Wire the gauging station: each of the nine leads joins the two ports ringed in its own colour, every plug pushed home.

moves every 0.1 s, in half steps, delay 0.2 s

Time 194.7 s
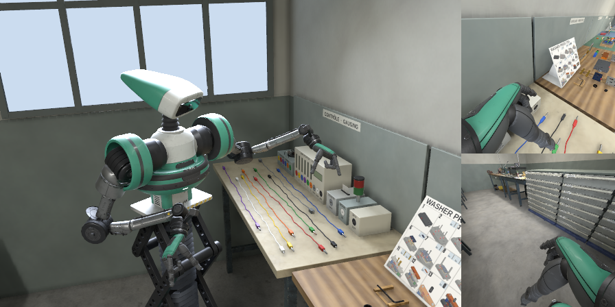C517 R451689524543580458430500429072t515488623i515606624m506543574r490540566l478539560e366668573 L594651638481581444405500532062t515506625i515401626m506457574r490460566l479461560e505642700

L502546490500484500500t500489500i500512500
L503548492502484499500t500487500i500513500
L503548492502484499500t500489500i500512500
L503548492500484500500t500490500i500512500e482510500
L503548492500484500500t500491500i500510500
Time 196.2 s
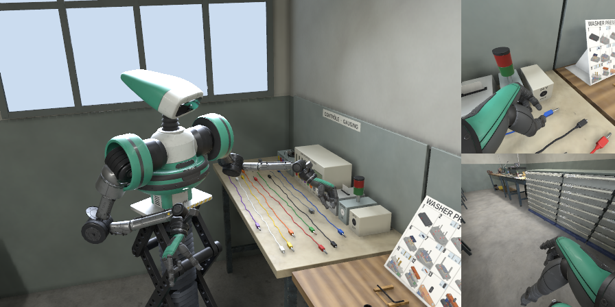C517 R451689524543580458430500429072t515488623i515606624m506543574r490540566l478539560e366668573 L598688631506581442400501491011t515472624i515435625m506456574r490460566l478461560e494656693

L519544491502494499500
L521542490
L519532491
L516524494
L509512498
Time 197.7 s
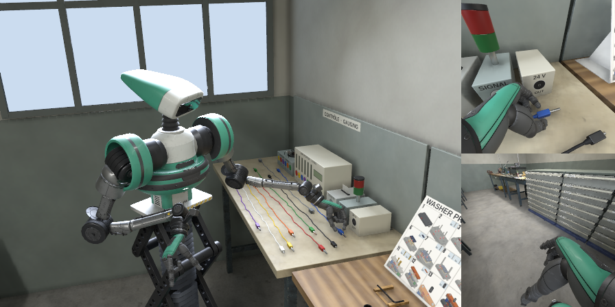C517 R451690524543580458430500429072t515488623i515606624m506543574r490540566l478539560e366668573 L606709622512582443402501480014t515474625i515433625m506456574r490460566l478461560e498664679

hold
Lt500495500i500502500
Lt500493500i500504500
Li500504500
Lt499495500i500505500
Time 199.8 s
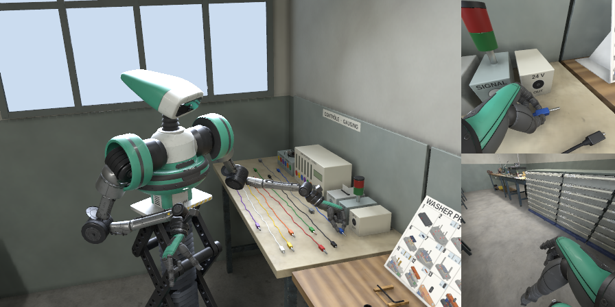C517 R451689524543580458430500429072t515488623i515606624m506543574r490540566l478539560e366668573 L605706622512581443402501480000t515464624i516441625m506456565r490459557l478459552e498664680

L438444514500480500500
L432452543500472500500e419510507
L442468574500466500500m500500499r499499499l500499499e416504509
L458482595500464500500
L468490604501466502500
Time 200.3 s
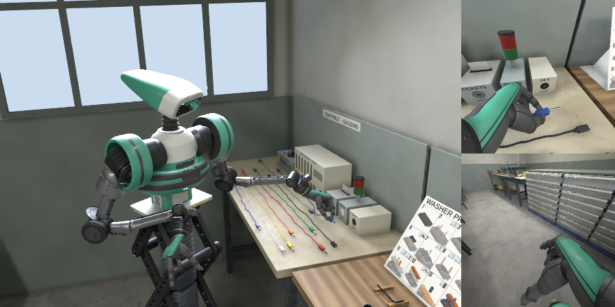C517 R451690524543580458430500429072t515488623i515606624m506543574r490540566l478539560e366668573 L593694627522581446407501464001t515464624i516441625m506455563r490458557l478459552e485667680

L471494604501466502500e440494504
L471494604500466500500e447482522
L471494604500464500500e453470538
L471492604500464500500e460466540
L473492603500466500500e463462537
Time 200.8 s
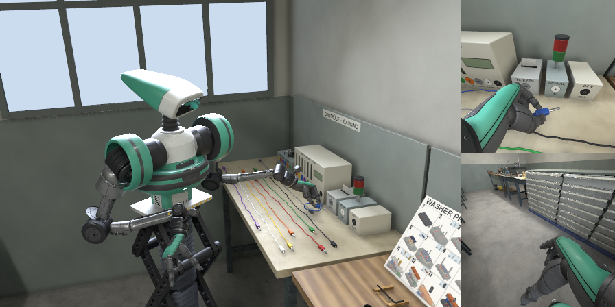C517 R451690524543580458430500429072t515488623i515606624m506543574r490540566l478539560e366668573 L585691656539581456424501435001t515464624i516441625m506455563r490458556l478458551e465663685

L473492603500466500500e465468527
L474492602500466500500e470466526
L473494600500464500500e472476516
L474490602500466500500
L473492600501466502500
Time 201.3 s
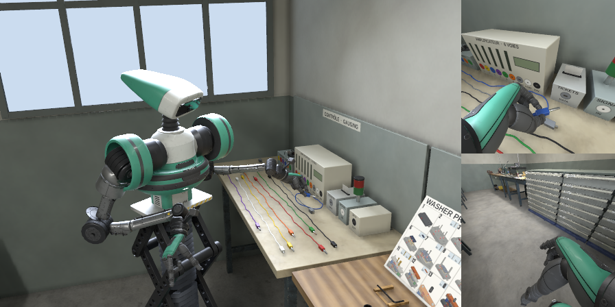C517 R451689524543580458430500429072t515488623i515606624m506543574r490540566l478539560e366668573 L578689683551581470448501415001t515464624i516441625m506455563r490458556l478458551e457655693

L473492600501464502500
L473492600500464500500e488500492
L474492602500466500500e493498498
L474492602500466500500
L473492600500464500500e504504499
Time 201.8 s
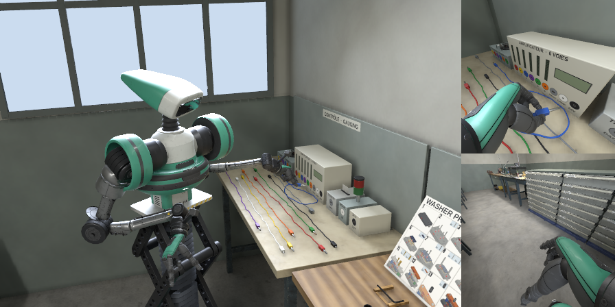C517 R451689524543580458430500429072t515488623i515606624m506543574r490540566l478539560e366668573 L572687708557581485473501404001t515464624i516441625m506455563r490458556l478458551e453655691

L474492599502464499500e508502503
L476492600503466500500
L478496601500466500500
L484502598500466500500
L502524588500470500500
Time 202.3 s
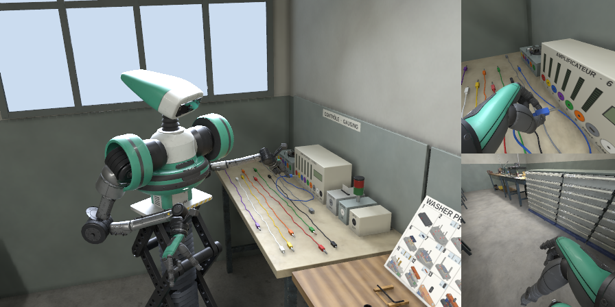C517 R451690524543580458430500429072t515488623i515606624m506543574r490540566l478539560e366668573 L565685737559581505507501400001t515464624i516441625m506455563r490458556l478458551e455655692

L522540571501476502500
L534550545
L535548522
L529538509502500499500
L521524503
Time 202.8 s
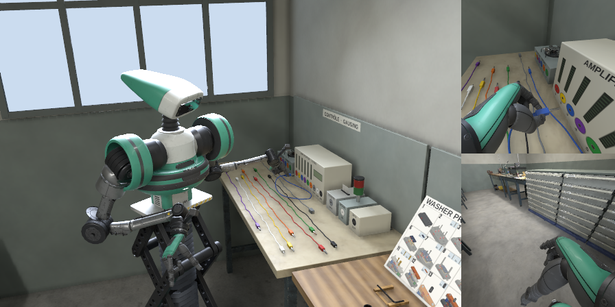C517 R451689524543580458430500429072t515488623i515606624m506543574r490540566l478539560e366668573 L570695754557581514523501403001t515464624i516441625m506455563r490458556l478458551e468658692

L510512499
hold
hold
hold
L509500498500498503500
L517502496
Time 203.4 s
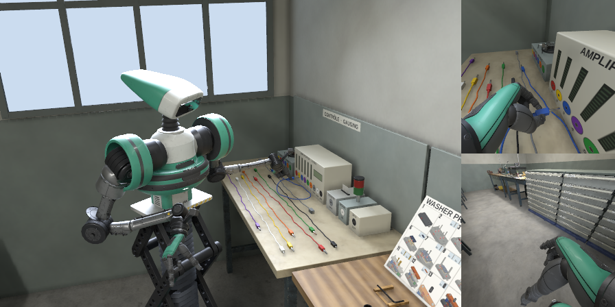C517 R451689524543580458430500429072t515488623i515606624m506543574r490540566l478539560e366668573 L573698754557581515523501403001t515464624i516441625m506455563r490458556l478458551e471659692

L520500496
L516502500498500501500
L513500502
L510498502
L510498502
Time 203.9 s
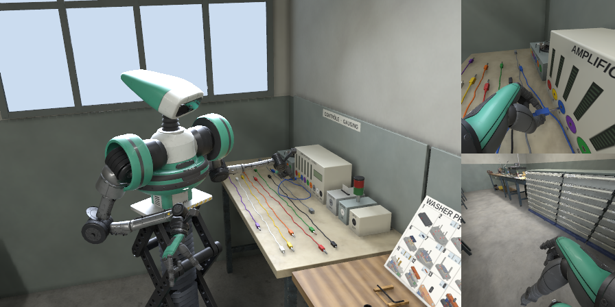C517 R451689524543580458430500429072t515488623i515606624m506543574r490540566l478539560e366668573 L577698754556582514524501403001t515464624i516441625m506455563r490458556l478458551e476659692

L510500502
L508500501
hold
hold
hold
